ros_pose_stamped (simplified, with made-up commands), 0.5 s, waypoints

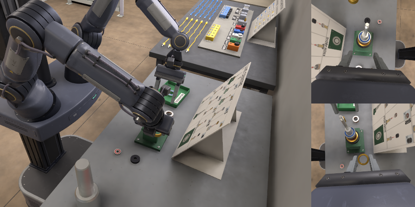R 546 -111 163, -1 50 -86, 100 0 -1, 35. L 499 74 151, 0 -49 -87, -100 0 0, 65. Base. Camera 715 -659 747, -25 73 -64, 92 38 8
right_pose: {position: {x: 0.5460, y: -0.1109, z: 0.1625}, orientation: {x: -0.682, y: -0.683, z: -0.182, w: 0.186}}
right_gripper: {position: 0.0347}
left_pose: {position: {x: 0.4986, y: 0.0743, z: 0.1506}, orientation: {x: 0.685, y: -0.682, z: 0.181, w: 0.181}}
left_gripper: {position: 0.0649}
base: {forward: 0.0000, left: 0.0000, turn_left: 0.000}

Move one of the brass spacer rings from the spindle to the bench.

right_pose: {position: {x: 0.5587, y: -0.1405, z: 0.0486}, orientation: {x: -0.684, y: -0.682, z: -0.185, w: 0.181}}
right_gripper: {position: 0.0000}
left_pose: {position: {x: 0.4979, y: 0.0143, z: 0.1420}, orientation: {x: 0.685, y: -0.682, z: 0.182, w: 0.181}}
